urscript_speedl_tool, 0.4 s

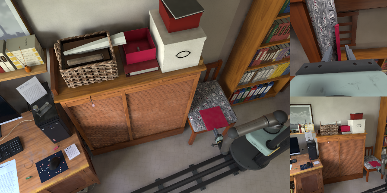R 674 2136 945, -25 0 97, 0 -100 0, 42. Base. Camera 2602, -1 84 54, 100 2 0

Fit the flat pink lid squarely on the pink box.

speedl(in_tool([-0.001, 0.001, 0.037, 0.00, 0.00, 0.00]), a=5)
rq_move(159)
set_base([0.000, 0.000, 0.000])
